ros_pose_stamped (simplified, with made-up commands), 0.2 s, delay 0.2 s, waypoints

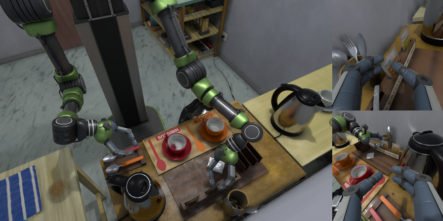R 505 -36 200, 60 64 -47, 73 -68 0, 18, tips 0 -18 145, 12 17 147, -12 17 147. L 711 229 100, 67 -62 -41, -74 -54 -39, 16, tips 0 17 145, 12 -16 146, -12 -16 146. Base. Camera 871 -9 865, -58 18 -80, 33 94 -3
right_pose: {position: {x: 0.5051, y: -0.0357, z: 0.1995}, orientation: {x: -0.787, y: -0.339, z: -0.472, w: 0.206}}
right_gripper: {position: 0.0176}
right_thumb: {thumb_x: 0.0000, thumb_y: -0.0179, thumb_z: 0.1454}
right_index: {index_x: 0.0115, index_y: 0.0167, index_z: 0.1466}
right_middle: {middle_x: -0.0115, middle_y: 0.0170, middle_z: 0.1466}
left_pose: {position: {x: 0.7108, y: 0.2286, z: 0.0998}, orientation: {x: 0.697, y: -0.470, z: 0.536, w: 0.082}}
left_gripper: {position: 0.0158}
left_thumb: {thumb_x: 0.0000, thumb_y: 0.0167, thumb_z: 0.1445}
left_index: {index_x: 0.0115, index_y: -0.0163, index_z: 0.1458}
left_middle: {middle_x: -0.0115, middle_y: -0.0161, middle_z: 0.1461}
base: {forward: 0.0000, left: 0.0000, turn_left: 0.000}

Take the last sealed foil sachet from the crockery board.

right_pose: {position: {x: 0.5046, y: -0.0362, z: 0.2000}, orientation: {x: -0.788, y: -0.338, z: -0.472, w: 0.204}}
right_gripper: {position: 0.0175}
right_thumb: {thumb_x: 0.0000, thumb_y: -0.0177, thumb_z: 0.1454}
right_index: {index_x: 0.0115, index_y: 0.0177, index_z: 0.1466}
left_pose: {position: {x: 0.7105, y: 0.2303, z: 0.0851}, orientation: {x: 0.695, y: -0.474, z: 0.533, w: 0.087}}
left_gripper: {position: 0.0155}
left_thumb: {thumb_x: 0.0000, thumb_y: 0.0176, thumb_z: 0.1454}
left_index: {index_x: 0.0115, index_y: -0.0167, index_z: 0.1466}
left_middle: {middle_x: -0.0115, middle_y: -0.0163, middle_z: 0.1467}
base: {forward: 0.0007, left: 0.0001, turn_left: 0.000}
